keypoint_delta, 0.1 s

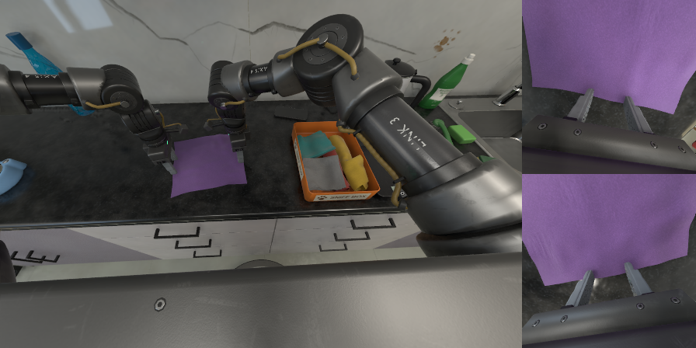R -82 504 433, 0 100 0, -22 0 97, 55. L -317 505 382, 0 100 0, 23 0 -97, 54. Base. Head -3 56. Camera 521, 0 83 56, 100 0 0

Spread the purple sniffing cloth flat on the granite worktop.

R500502500 L500501500 B500500500
